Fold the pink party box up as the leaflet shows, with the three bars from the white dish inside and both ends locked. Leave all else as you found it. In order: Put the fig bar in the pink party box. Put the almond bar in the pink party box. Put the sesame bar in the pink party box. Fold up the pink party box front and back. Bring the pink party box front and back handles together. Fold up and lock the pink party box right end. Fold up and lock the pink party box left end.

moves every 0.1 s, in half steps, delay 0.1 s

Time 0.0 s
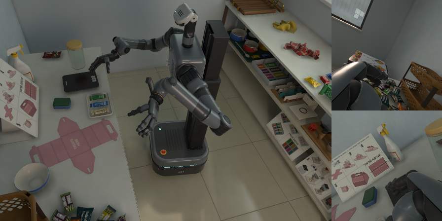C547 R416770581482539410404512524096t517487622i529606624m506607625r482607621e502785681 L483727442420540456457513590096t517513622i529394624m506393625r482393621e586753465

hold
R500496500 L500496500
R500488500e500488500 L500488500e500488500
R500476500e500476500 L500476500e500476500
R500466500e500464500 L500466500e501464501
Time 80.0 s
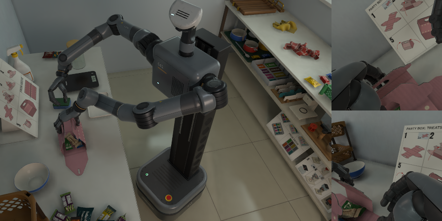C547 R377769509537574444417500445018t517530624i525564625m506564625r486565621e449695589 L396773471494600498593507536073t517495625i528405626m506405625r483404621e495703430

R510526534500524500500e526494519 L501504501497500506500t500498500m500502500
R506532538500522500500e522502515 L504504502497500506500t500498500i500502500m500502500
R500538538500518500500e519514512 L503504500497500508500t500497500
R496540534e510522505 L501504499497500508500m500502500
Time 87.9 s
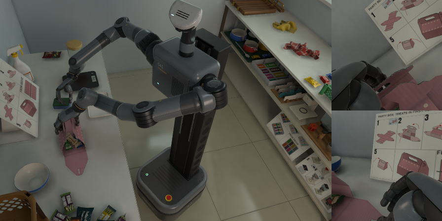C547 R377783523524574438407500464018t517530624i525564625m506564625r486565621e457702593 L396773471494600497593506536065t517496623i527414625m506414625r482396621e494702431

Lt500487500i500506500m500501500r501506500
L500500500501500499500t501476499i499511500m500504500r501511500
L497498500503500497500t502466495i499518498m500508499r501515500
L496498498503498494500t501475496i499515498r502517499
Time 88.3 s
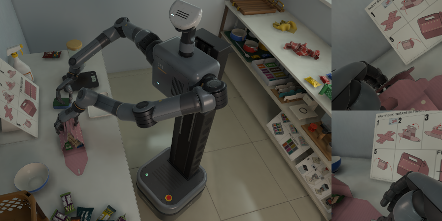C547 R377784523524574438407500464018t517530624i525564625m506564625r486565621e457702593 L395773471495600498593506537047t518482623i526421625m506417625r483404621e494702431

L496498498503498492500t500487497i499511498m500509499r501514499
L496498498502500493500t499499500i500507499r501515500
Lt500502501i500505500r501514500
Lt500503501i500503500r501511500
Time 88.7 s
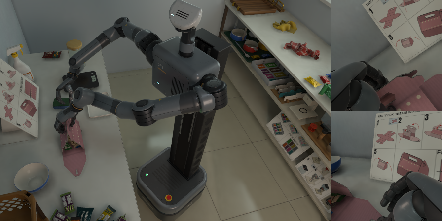C547 R377784523524574438407500464018t517530624i525564625m506564625r486565621e457702593 L395773471500600500593500537026t517471622i526429624m506426624r485423621e494702433

Lt500502501m500501501r501507500
Lr500499500
Lt500501500i500501500r500499500
Lt500501500r500500499
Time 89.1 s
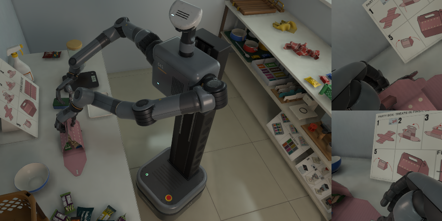C547 R377783523524574438407500464018t517530624i525564625m506564625r486565621e457702593 L395773470500600500593501537030t516475623i526430624m506427624r485429621e494702433

Lt500501500i500500501r500501500
Lm500499500
Lr500499500
L501504499498502507500
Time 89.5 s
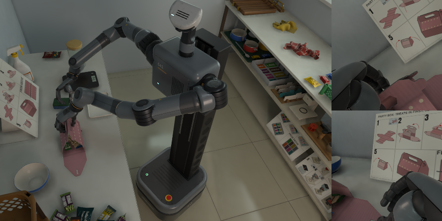C547 R377783523524574438407500464018t517530624i525564625m506564625r486565621e457702593 L395773471500600500593501537032t516477623i526429625m506427624r485429621e494702433

L504508499495504515500i500502499r500501500
L506510500492504521500t501488498i499509498m500504499r500502500
L506510500491502522500t503475493i499517495m500508498r500504499
L503510500492500518500t503474492i499518495m500508498r500505499
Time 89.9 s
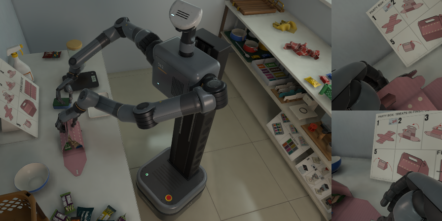C547 R377783523524574438407500464018t517530624i525564625m506564625r486565621e457702593 L395774471488599496593513535028t517474623i526430625m506428624r485430621e495703430

L503510500495500515500t502478492i499517494m500508498
L501504501497500511500t502484494i499515495m500506499r500503500
L503502500497500508500t502487496i499513496m500505499r500502500
Lt502488496i499512496m500505499r500503500
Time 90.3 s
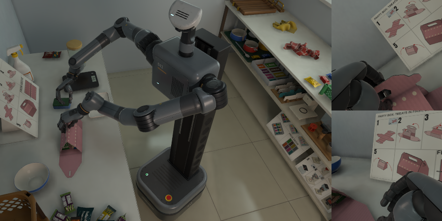C547 R377784523524574438407500464018t517530624i525564625m506564625r486565621e457702593 L395775470479597492591523534002t517458618i525442621m506437622r486434620e496705428

Lt503485494i499513496m500505499r500504499
Lt504483493i499514495m500506499r500505499
Lt504481492i499515494m500506498
Lt504479491i499516493m500507498r500504499
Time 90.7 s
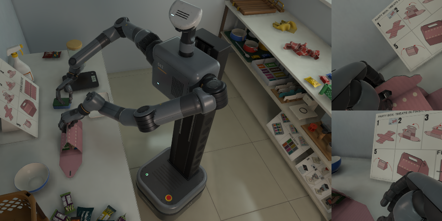C547 R377784523524574438407500464018t517530624i525564625m506564625r486565621e457702593 L395776470477597492591525534000t516458620i524444622m506440622r486437620e496706428

Lt504478489i499517492m500507497
Lt505476489i498519492m500508497r500504499
Lt505475488i498520491m500509497
Lt505474487
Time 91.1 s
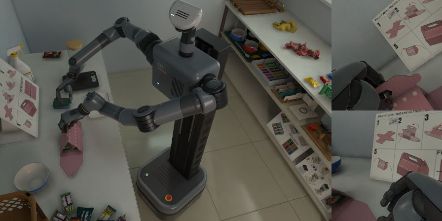C547 R377784523524574438407500464018t517530624i525564625m506564625r486565621e457702593 L395775470477597492591525534000t516457620i524444623m506441623r486438620e496706428

Lt506473486i498521490m500510496r500504499
hold
Re514524503
Re531546506
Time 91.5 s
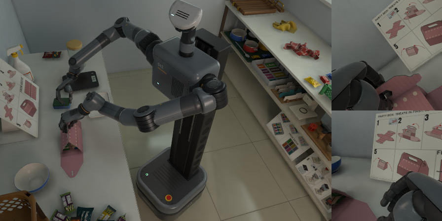C547 R377784523524574438407500464018t517530624i525564625m506564625r486565621e457702593 L395775470477597492591525534000t516458621i524445623m506442623r486439620e496706428

Re534554504
R500498497e533556499
Re536562494 Lm500510495r500504499
R499498499e536566488
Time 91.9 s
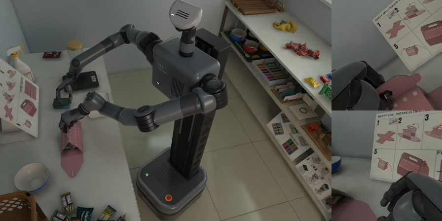C547 R377784523525574438407500464018t517530624i525564625m506564625r486565621e463712594 L395775470477597492591525534000t516458621i524445623m506442623r486439620e496706428

Re534568481
Re533570474
Re528556474
hold
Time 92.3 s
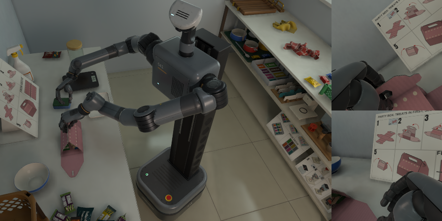C547 R377784523525574438407501464018t517530624i525564625m506564625r486565621e470727590 L395775470477597492591525534000t516458621i524445623m506442623r486439620e496706428

Lm500511494r500504498
R500500500
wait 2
L502496493503500500500
L505490482508498503500
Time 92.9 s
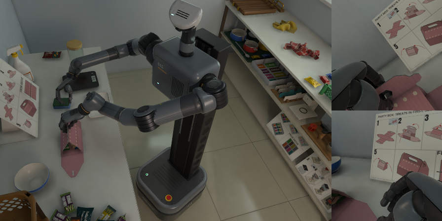C547 R377784523525574438407501464018t517530624i525564625m506564625r486565621e472730588 L395775470477597492591525534000t516458621i524445623m506442623r486440620e496706428

R502506496499498501500 L508486471513496505500
R505514490499494501500 L511484468515496505500t506473486i498520490m500511494r500502500e515492452
R506520489500492500500 L511484465518498505500e516488449
R506520489500492500500 L509486463518498505500e523496448
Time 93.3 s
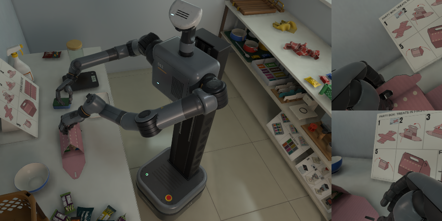C547 R378785522525574438408500462018t517530624i525564625m506564625r486565621e471731587 L397773466474597499589524538000t516458621i524445624m506443623r486440619e498705420

R504514493500494500500 L509488463518496505500e527506453
L511488468515496505500r500503499e525506460
L508492479511498503500e516502474
Le505498490
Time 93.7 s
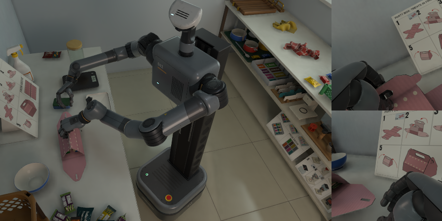C547 R378788521528574439409500458018t517530624i525564625m506564625r486565621e470732586 L398770459471595511588522543000t517458621i524445624m506443623r486441620e503705410

L500498500
hold
hold
Lt506473487m500511493
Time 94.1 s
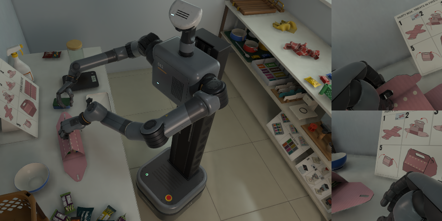C547 R378788521528574439409500458018t517530624i525564625m506564625r486565621e470732586 L399770458470595513588521543000t517458621i524445624m506443623r486441620e504704409

hold
hold
hold
hold
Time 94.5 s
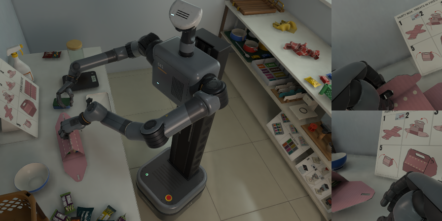C547 R379788521528574439409500458018t517530624i525564625m506564625r486565621e470732586 L399770458470595513588521543000t517458622i524445624m506444622r486442619e504704409

hold
hold
hold
hold
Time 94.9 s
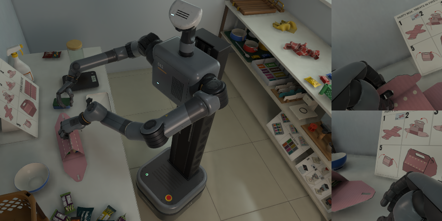C547 R379788521528574439409500458018t517530624i525564625m506564625r486565621e470732586 L399770458470595513588521543000t517458622i524445624m506444622r486442619e504704409

hold
R490506487500494500500
R481516471500488500500
R474524458500486500500
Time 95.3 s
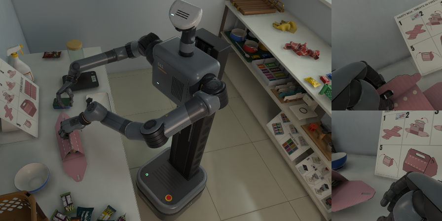C547 R378788521528574439409500458018t517530624i525564625m506564625r486565621e469733585 L399770458470595513588521543000t517458622i524445624m506444622r486442619e504704409

R477528456501486501500
R493524455
R510518458500498500500 L501500501
R518506464500500500500 L501502507494500500500t505473486i498520490m500512493r499501500
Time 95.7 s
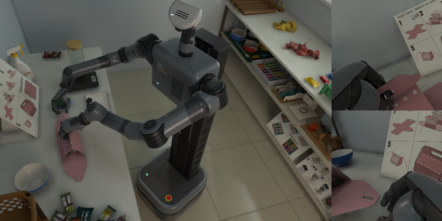C547 R374794511534574443414500448018t517530624i525564625m506564625r486565621e461736577 L398770458470595513588521543000t517458622i524445624m506444622r486442619e504704409

R518494469 L498508516489500497500
R512488478 L495512521485500495500
R509484483 L492516524482498495500
R509482483 L492516524480498494500
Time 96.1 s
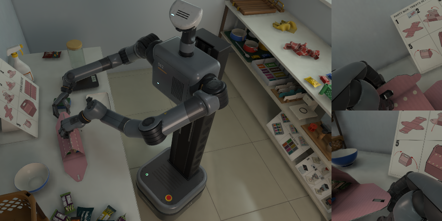C547 R377794504535574443414500448018t517530624i525564625m506564625r486565621e462737577 L398772460472596506588523542000t517458622i524445624m506444622r486442620e502705413

R510482485 L492516524480500494500
R507488490 L494514520485500493500
L495514513490500493500
L494514506499500490500
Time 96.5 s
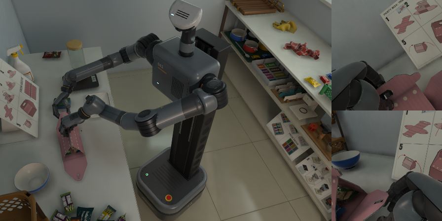C547 R379791501534574443414500449018t517530624i525564625m506564625r486565621e463736578 L396775464477597493589524539000t517458622i524445624m506444622r486442620e497705423

L496518501505500487500t505474487m500512492r499502499
L494522500506500486500
L494524500506500486500
L496524501506500486500r499501500
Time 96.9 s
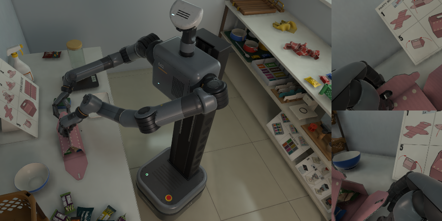C547 R379790501534574443414500448018t517530624i525564625m506564625r486565621e462736578 L396776464483598493590518539000t517458622i524444624m506444622r486442620e496706427

L497524500506500486500e495502518
Le495498513
L500516503
hold
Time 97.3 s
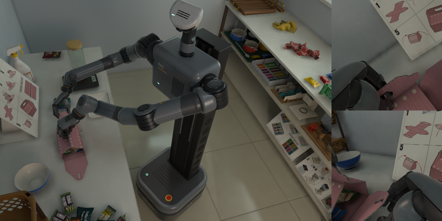C547 R379790501534574443414500448018t517530624i525564625m506564625r486565621e462736578 L395779464493600497591508540000t517458622i524444624m506444622r486442620e495705430

Lm500513492r499502499
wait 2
R497502500 Lr499501500
R496504501
hold
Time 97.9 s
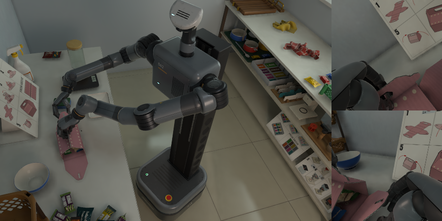C547 R379790501534574443414500448018t517530624i525564625m506564625r486565621e462736578 L395779464493600497591508540000t517458622i524444624m506444622r486442620e495705430

Ri500500501 Lt506474487r499502499
hold
hold
L501512501502502493500
Ri500500499 L503512503505502487500r499501500
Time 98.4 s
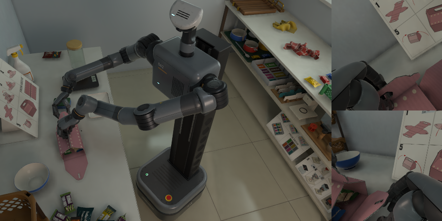C547 R379791501534574443414500448018t517530624i525564626m506564625r486565621e462737578 L395779464493600498591507540000t517458622i524444624m506444622r486442620e495705430

L500512503506500486500
L501512504506500486500
hold
L503508503t504473487m500511493r500503499
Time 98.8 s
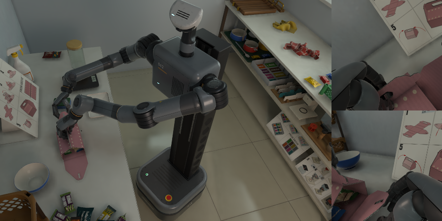C547 R379791501534574443414500448018t517530624i525564625m506564625r486565621e462737578 L395780464502600502592498540000t517459622i524445623m506444621r486443620e495705432

hold
hold
hold
L500506503
L500504503
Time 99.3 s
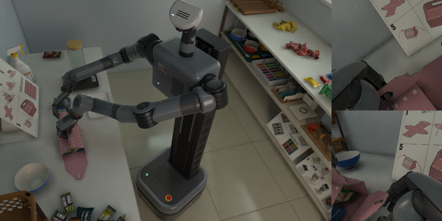C547 R379791501534574443414500448018t517530624i525564625m506564625r486565621e462736578 L395779464502600502592497540000t516459622i524445623m506445621r487444619e495705432

hold
L501506501
hold
hold
R512488489
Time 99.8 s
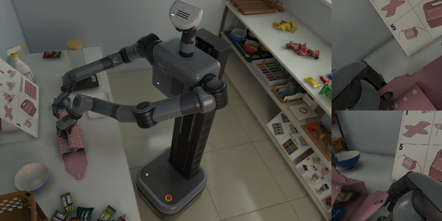C547 R379791501534574443414500448018t517530624i525564625m506564625r486565621e462736578 L395779464502600502592497540000t516459622i524445623m506445621r487444619e495705433

R522476477
R528476460 L501506501
R531480448
R525488451
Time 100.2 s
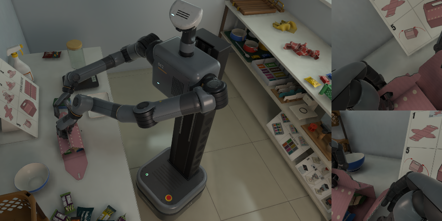C547 R383787495534574443414500448018t517530624i525564625m506564625r486565621e464736580 L395779464502600501592497540000t516459622i524445623m506445621r487444619e495705433

R518496461e499498499
R511500471
R508500479
R506500483
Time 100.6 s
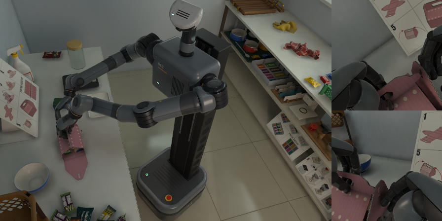C547 R387785487534575443414500448018t517530624i525564624m506564625r486565621e464735579 L395779464502600502592497540000t516459622i524445623m506445621r487444619e495705433

R506500486
R505502487i500500501
R503502492
R503502494 Lt506473486i498518491m500510494r500503499
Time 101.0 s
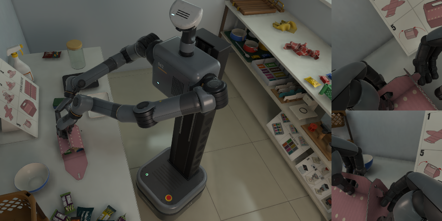C547 R388785485534575443414500449017t517530624i525563625m506564625r486565621e464736579 L395779464502600501592497540000t516459622i524445623m506445621r487444619e495705433

R502502496499500499500
R498496504i500502500
R494488517500500500500
R489484527
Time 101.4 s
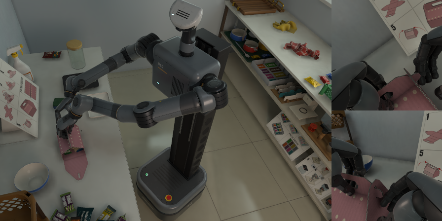C547 R388784485534574442414500449018t517530624i525564625m506564625r486565621e464736579 L395779464502600502592497540000t517459622i524445623m506445621r487444619e495705433

R487486527
R491492517
hold
Ri500499500
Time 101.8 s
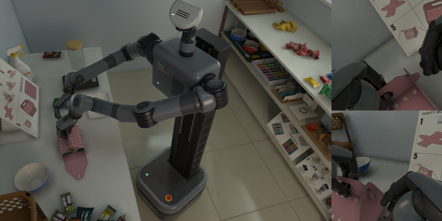C547 R386782490534574442414500449018t517530624i525565625m506564625r486565621e464734581 L395779464502600502592497540000t517459622i524445623m506445621r487444619e495705433

hold
Rt500497500i500502500m500502500r500502500 Lt504479491i499514494m500508496r500502499
Rt500492500i501508500m500508500r499508500 L501506501t501493497i500505498m500503498r500501500
L501504501t500501500i500499500m500499500r500499500
L501502501t500501500i500499500m500499500
R499498501 L501500501t500502500i500498500m500498500r500498500
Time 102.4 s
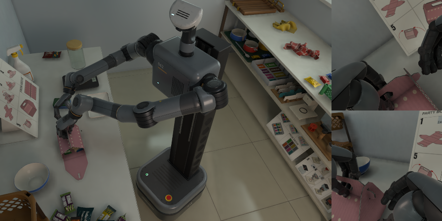C547 R386782490534574442414500449026t517525624i525568625m506568625r485569621e464734581 L395779464502600502592497539000t517460622i524445623m506444622r487444620e495705433

R499486501501506501500 L503498500t500502500i500498500m500498500r500497500
R497472500506512503500 L503496497t500508500i501494500m500493500r499494500
R496456498508520506500 L505490487501500501500t500509501i501492501m500492502r499494501
R494444494511524509500t500501500i500499500m500499500r500499500 L509482475506500503500i501494501r500495501
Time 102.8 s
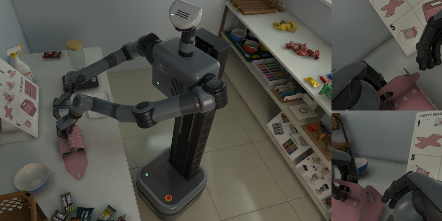C547 R385779490531576442412500453034t517522624i526572625m506572625r485573621e465733582 L395779465503600502592497539006t516464622i525441624m506441622r486440620e495704432

R504436475510524510500 L517474457508500506500m500497502r500497501
R515436452508522509500 L526466440513498507500i500499500m500500501
R526448429504516504500 L532462423518498510500t500501500e545480391
R535464412501506501500t500503500i500497500m500497500r500497500 L538462412521500513500r500499500e564484384
